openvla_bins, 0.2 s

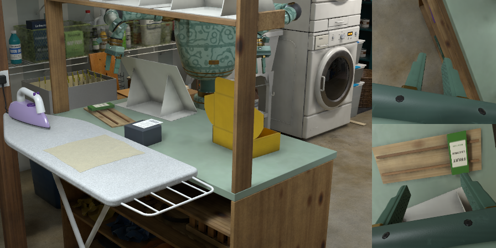R -365 -267 2648, -18 97 19, -58 -26 77, 78. L 361 -258 2624, 6 99 -15, -99 4 -13, 26. Base. Camera 1614, 0 -95 -31

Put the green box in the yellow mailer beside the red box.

128 128 128 128 128 128 182 128 128 128 128 128 128 60 123 124 128
